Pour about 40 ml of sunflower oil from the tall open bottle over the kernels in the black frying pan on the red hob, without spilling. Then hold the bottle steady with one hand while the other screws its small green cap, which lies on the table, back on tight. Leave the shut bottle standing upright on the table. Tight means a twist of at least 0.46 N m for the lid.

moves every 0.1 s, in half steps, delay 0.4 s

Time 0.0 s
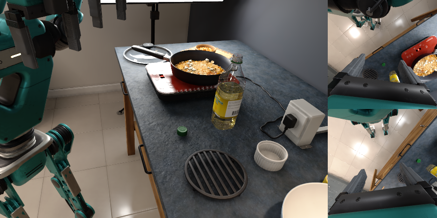C535 R449548359500600500549500587094e413510297 L464548424500600500548500587094e432508488

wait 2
L503502497497498500500
L506504489492494501500
L511506483486492504500
L515508476481490505500
L520510470476484507500
L525512463472480508500
L528510456468476510500
L534508453464472512500
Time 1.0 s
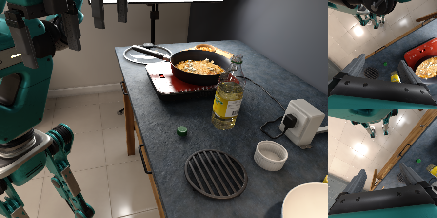C535 R449548359500600500548500587094e413510297 L466549420498599490543510590094e434510489

L539506449459468515500
L544506446455464520500
L551504444454460524500
L560500446453456529500
L568500449451452532500
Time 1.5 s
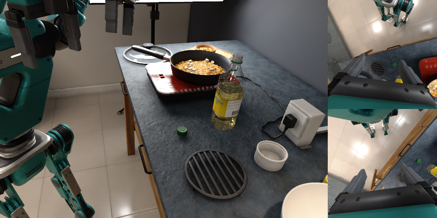C535 R449547359500600500548500587094e413510297 L475551408493591459518542589094e440516492

L575502453450448536500
L586504459449446543500
L595510467449444549500
L600520476450442552500e535562508
L604530487450440555500e532568508
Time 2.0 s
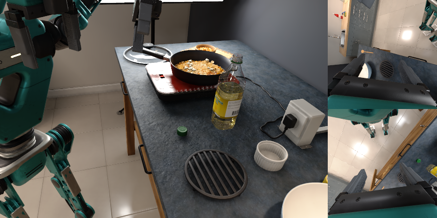C535 R449547359500600500548500587094e413510297 L492552394498561421467574558094e450527496

L607546500450438557500e529564503
L606564510452436562500e526564500
L601580519454438563500e525568498
L591598528455438561500
L579614534460438558500
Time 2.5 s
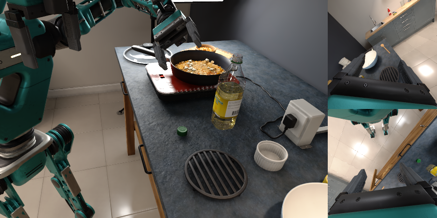C535 R449548359500600500548500587094e413510297 L519559389526524406417555491094e459544498

L562618535465440549500
L546610532471442536500
L533590530482448519500
L522562523493454502500
L514534517502458488500
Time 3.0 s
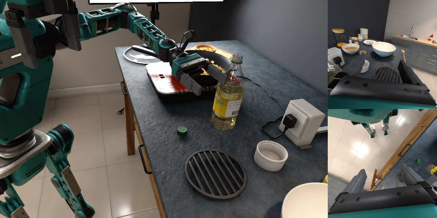C535 R449547359500600500548500587094e413510297 L543586396566515427427493432094e465564496

L509516515508460481500
L504504517509460479500
L498500519507462482500
L491500524507462485500
L485500524507462488500
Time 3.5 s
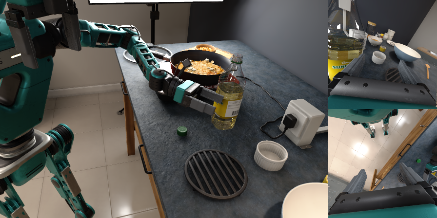C535 R449547359500600500548500587094e413510297 L548602402591510460461487409094e467584489

L481500523506464492500
L478504523505466497500
L475504524504468498500
L475504521503472500500e490538471
L475506518503476500500e488534474
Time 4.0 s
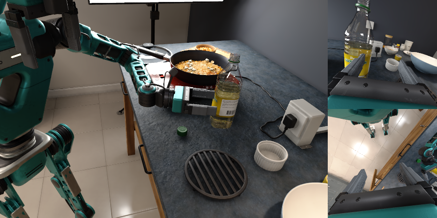C535 R449547359500600500548500587094e413510297 L545602408600499495495497400094e467599480

L476506517502478501500e491528477
L477506515502480501500
L483504512499484502500
L486504507499490502500
L491502505500494500500
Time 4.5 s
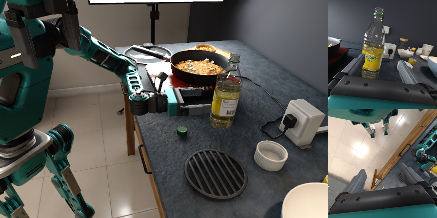C535 R449547359500600500548500587094e413510297 L538603413598499520520500402094e465608473

L495502503502496501500
hold
hold
L503502503500504500500
L505502507500508500500
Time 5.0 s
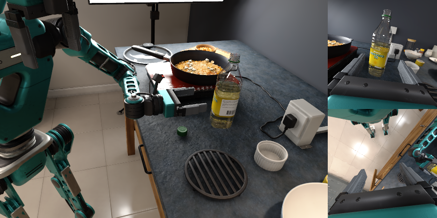C535 R449548359500600500548500587094e413510297 L535604415596500529529500404094e464611470

L506504515498512499500
L508506522498518499500
L511508527500524500500
L517510530500526500500
L528510526500526500500
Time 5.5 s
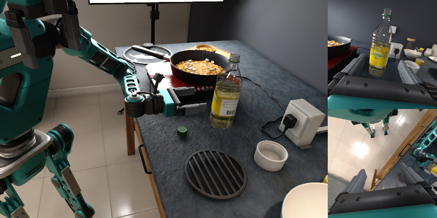C535 R449548359500600500548500587094e413510297 L536605417597500524524500403094e463608475

L541510523502522501500
L554510516502514501500
L565508509500508500500
L570506503
L571504499500502500500
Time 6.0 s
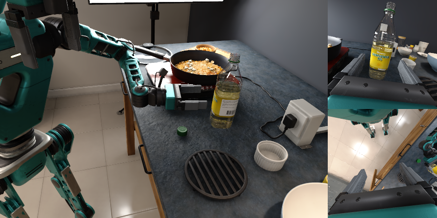C535 R449547359500600500549500587094e413510297 L542607424600500502502500400094e462590490

L564502498
L552502499
L538502498
L525500498
L516500500
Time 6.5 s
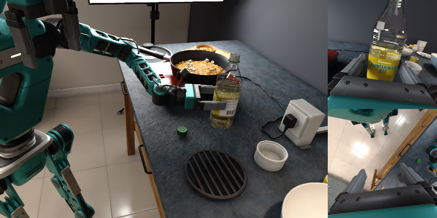C535 R449547359500600500548500587094e413510297 L561608425600500497497500400094e465593486

L510500500
hold
hold
L500500500500500500495
hold
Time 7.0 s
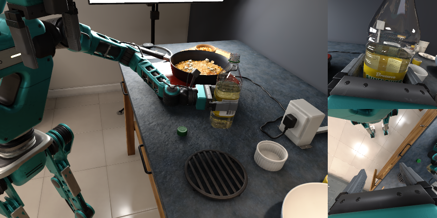C535 R449547359500600500548500587094e413510297 L568609425600500498498500400094e467595483

hold
L500500500500500500495
hold
L500500503500500500495
hold
hold
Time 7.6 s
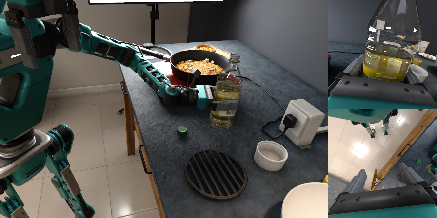C535 R449548359500600500548500587094e413510297 L568609425600500497497500400085e467595482

L500500503500500500495
hold
L500500503500500500505
hold
hold
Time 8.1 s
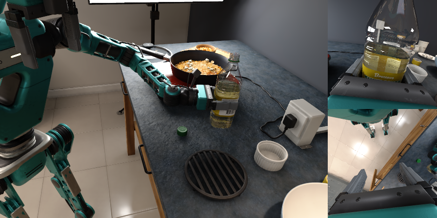C535 R449548359500600500548500587094e413510297 L568609425600500497497500400081e467595483

L499494502500500500505
L497488503
L497474503496498499500
L496456505491498498500
L493450505487500500500
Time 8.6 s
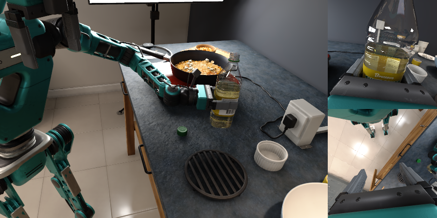C535 R449548359500600500548500587094e413510297 L568609425600500497497499400079e467595483

L492448506483500499500
L491448511478500498500
L490450512476500498500
L487458513474498500500
L487470513472498500500
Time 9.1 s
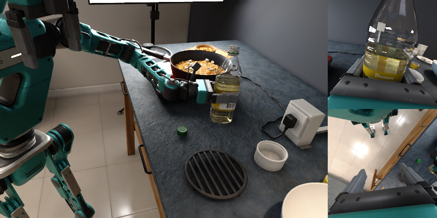C535 R449547359500600500548500587094e413510297 L567601426600500498498491400079e467590486

L487480513469500500500
L487486515467500499500
L486490517467498499500
L484492516469498500500
L484492516469498500500
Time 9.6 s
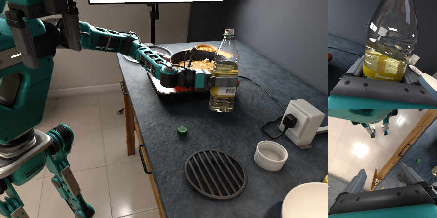C535 R449548359500600500548500587094e413510297 L564591429600499498498467406079e465585490

L484492516467498499500
L486492514467498499500
L487492515469498500500
L487492515469500500500
L484492516467500499500
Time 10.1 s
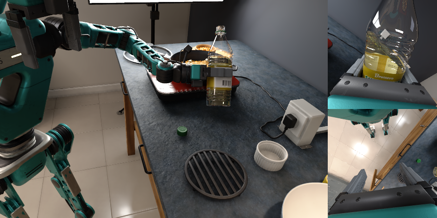C535 R449548359500600500548500587094e413510297 L560589434600499500499440420079e462581494

L484492516467498499500e484496510
L484492516467498499500e481506508
L486492517467498499500e475516508
L486492517467498499500e471530504
L487490515469498500500
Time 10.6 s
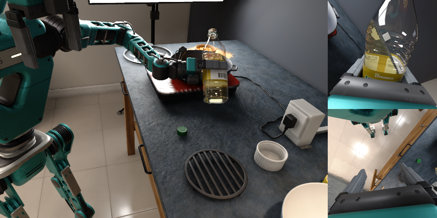C535 R449548359500600500548500587094e413510297 L556588438600499500500419442079e458578497

L486490514469498500500
L487492513472498500500
L488492511476500498500
L491494508481500498500
L492494506484500500500
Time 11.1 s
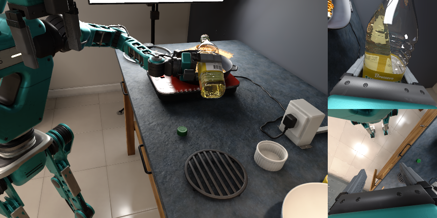C535 R449548359500600500548500587094e413510297 L553587442600500502501405469079e451585498

L495494503490500500500
L497496503494500501500
hold
hold
hold
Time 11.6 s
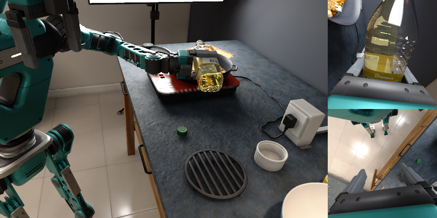C535 R449548359500600500548500587094e413510297 L550586445600500503500401488079e445591498

L498496499
hold
hold
hold
hold
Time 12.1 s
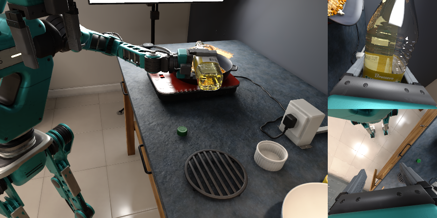C535 R449548359500600500548500587094e413510297 L550586445600500503501401489079e445591498

hold
hold
hold
hold
hold
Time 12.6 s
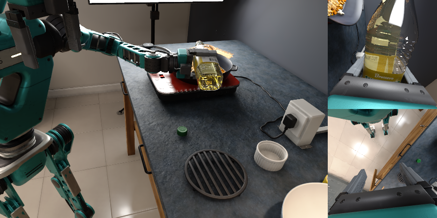C535 R449548359500600500548500587094e413510297 L550586445600500503501401489079e445591498

hold
hold
hold
hold
hold
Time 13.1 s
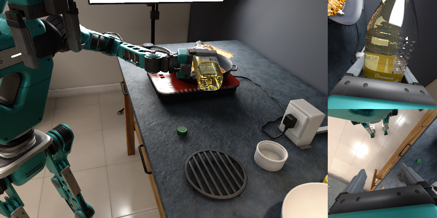C535 R449548359500600500548500587094e413510297 L550586445600500503501401489079e445591498

hold
hold
hold
hold
L498496499508500499500
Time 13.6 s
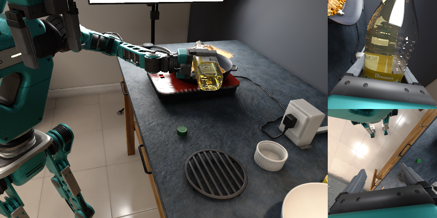C535 R449548359500600500548500587094e413510297 L550586445600500503501401489079e445591498

L498494499520500501500
L498492499527500502500
L500492500530500501500
L500492500528500500500
L500494500521500499500
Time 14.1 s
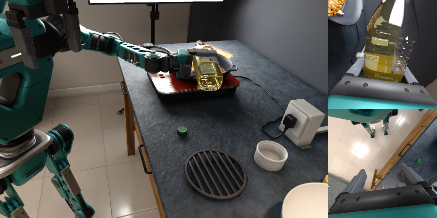C535 R449548359500600500548500587094e413510297 L550586445600500503500401484079e446589499

hold
hold
L497494500
L497494500500500500500
L498496499
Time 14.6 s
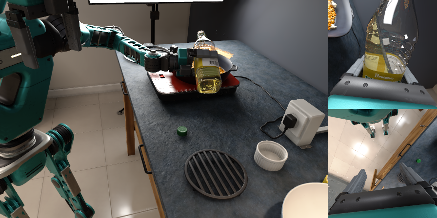C535 R449548359500600500548500587094e413510297 L550585445600500503501408461079e448584500

L498498496
L498498493501502498500
L494496485505508494500
L488498474509514492500e493500502
L484500466512518489500e492500504
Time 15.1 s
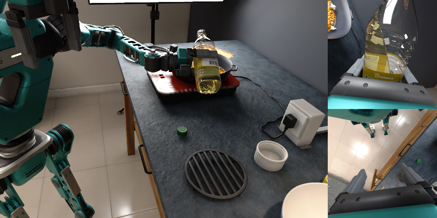C535 R449548359500600500548500587094e413510297 L550585445600500503501408460079e448584500

L480498458516520487500
L478498454517522486500
L478500451518524484500
L478502451518524484500
L477500450518524484500
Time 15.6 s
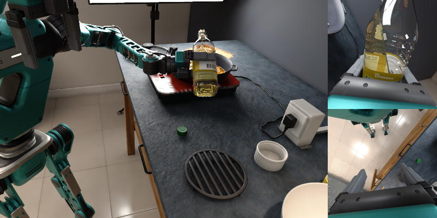C535 R449548359500600500549500587094e413510297 L547585439599493491490412453079e446584501

L475500451520526485500
L475500451520526485500e496504499
L477502453518524484500e501504498
L477502453518524484500
L475502451518524484500
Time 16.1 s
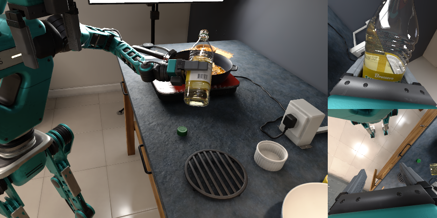C535 R449548359500600500548500587094e413510297 L541586425593483467466425443079e443587500

L474500453518524484500
L474502453520524485500e517484501
L474504453520524485500
L475504451518524484500
L474502453518524484500
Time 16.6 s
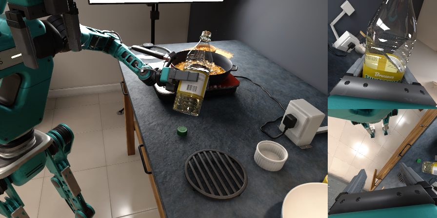C535 R449548359500600500548500587094e413510297 L535588412579478443442443441079e444589499

L474502453520524485500
L473504452520526485500
L473504454518524484500
L474506456518524484500
L473506454520524485500
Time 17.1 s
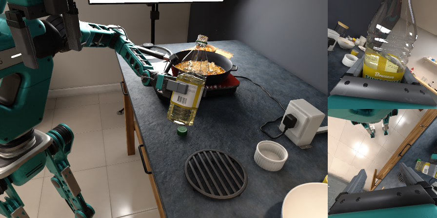C535 R449548359500600500548500587094e413510297 L528589399561481423422464448079e454579499

L473506454521524484500
L475508458520524485500
L478512461517522486500
L478520464515518489500
L480528468511512493500
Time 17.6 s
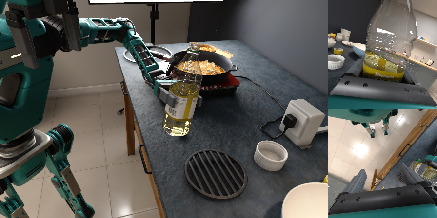C535 R449548359500600500548500587094e413510297 L520592386538489408408485463079e463575496

L485534474507508495500e516516484
L488540483e513516485
L493538489e507516488
L495532493e506514489
L498522496e506508492
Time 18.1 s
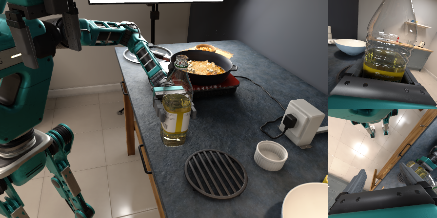C535 R449548359500600500548500587094e413510297 L514598376522499402402499478079e468579491

L498514499e504502495
L498508499e504496498
L498504499
L500502500
hold
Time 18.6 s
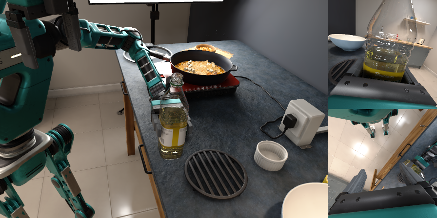C535 R449548359500600500549500587094e413510297 L513607374521499402402500479079e469582489

hold
hold
hold
hold
hold
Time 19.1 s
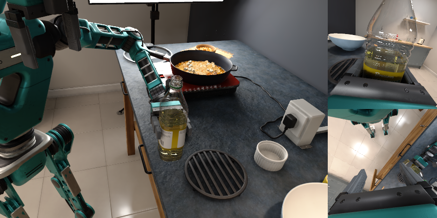C535 R449548359500600500548500587094e413510297 L513608374521499402402500479079e470582488

hold
hold
hold
hold
hold
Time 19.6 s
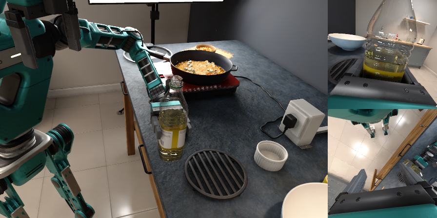C535 R449548359500600500548500587094e413510297 L513608374521499402402500479079e470582488

hold
hold
hold
hold
hold
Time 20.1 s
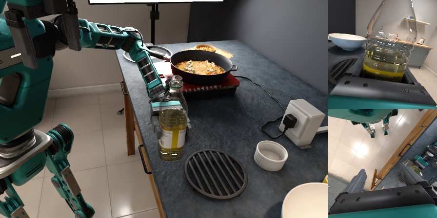C535 R449548359500600500548500587094e413510297 L513608374521499402402500479079e470582488

hold
hold
hold
hold
hold
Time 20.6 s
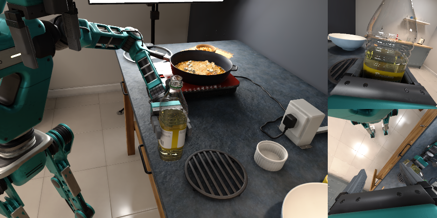C535 R449548359500600500548500587094e413510297 L513608374521499402402500479079e470582488

hold
hold
hold
hold
hold
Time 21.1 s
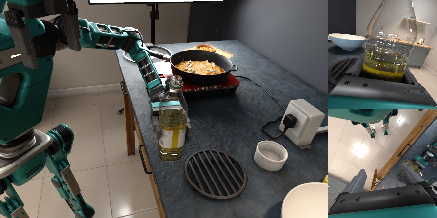C535 R449547359500600500548500587094e413510297 L513608374521499402402500479079e470582488

hold
hold
hold
hold
hold
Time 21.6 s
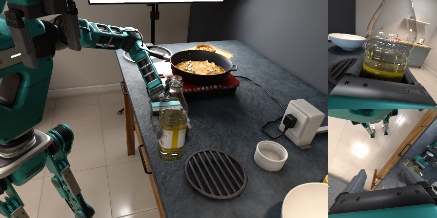C535 R449547359500600500548500587094e413510297 L513608374521499402402500479079e470582488

hold
hold
hold
hold
hold
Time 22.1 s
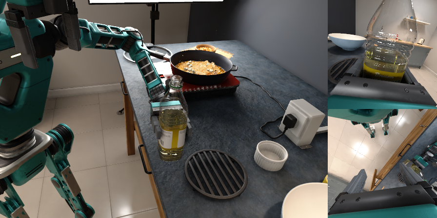C535 R449547359500600500548500587094e413510297 L513608374521499402402500479079e470582488

hold
hold
hold
hold
hold
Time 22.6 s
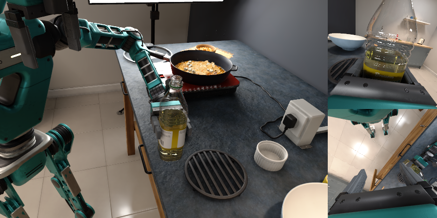C535 R449547359500600500548500587094e413510297 L513608374521499402402500479079e470582488

hold
hold
hold
hold
hold
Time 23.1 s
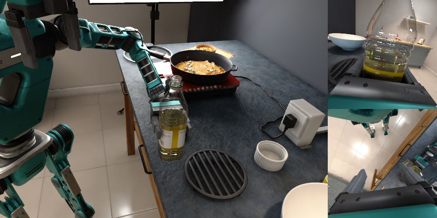C535 R449547359500600500548500587094e413510297 L513608374521499402402500479079e470582488

hold
hold
hold
hold
hold
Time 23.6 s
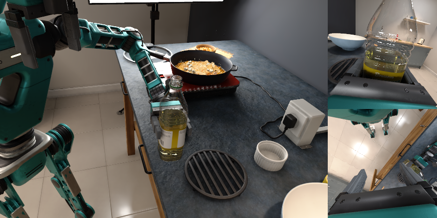C535 R449547359500600500548500587094e413510297 L513608374521499402402500479079e470582488

hold
hold
hold
hold
hold
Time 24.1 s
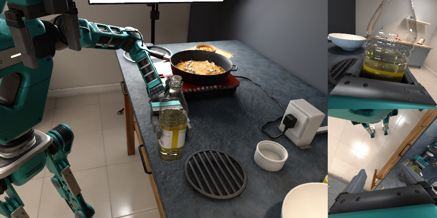C535 R449547359500600500548500587094e413510297 L513608374521499402402500479079e470582488

hold
hold
hold
hold
hold
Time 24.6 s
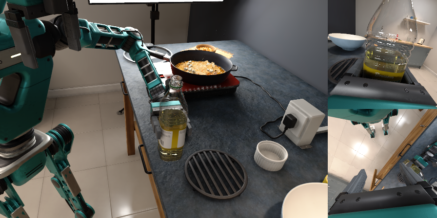C535 R449547359500600500548500587094e413510297 L513608374521499402402500479079e470582488

hold
hold
hold
hold
hold
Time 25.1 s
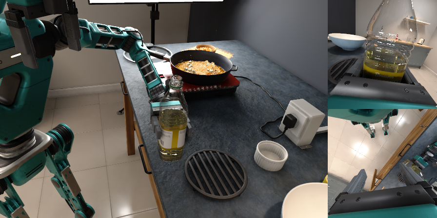C535 R449547359500600500548500587094e413510297 L513608374521499402402500479079e470582488

hold
hold
hold
hold
hold
